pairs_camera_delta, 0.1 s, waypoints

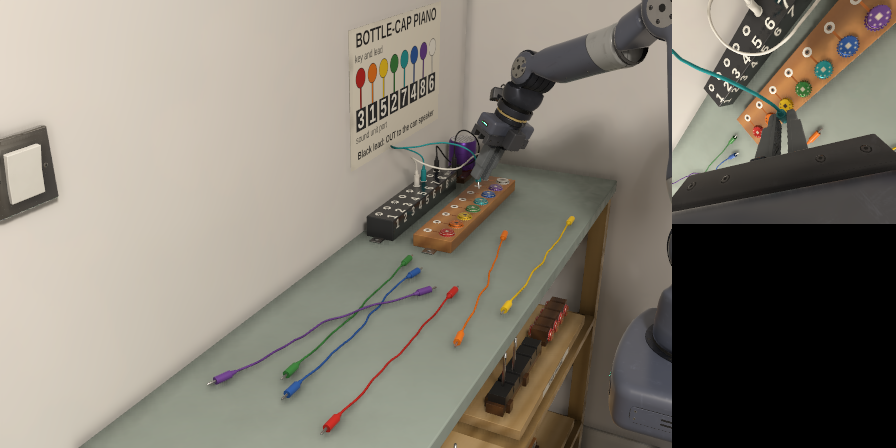R 289 -102 1550, -36 81 47, 82 3 57, 11. Base. Camera 1467, -2 -92 -40

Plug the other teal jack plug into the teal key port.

position x=+11 y=-10 z=+31 rotation rx=+10.4 ry=-8.6 rz=-1.0 grip=-11 | base forward=+1 left=-1 turn_left=+0.0
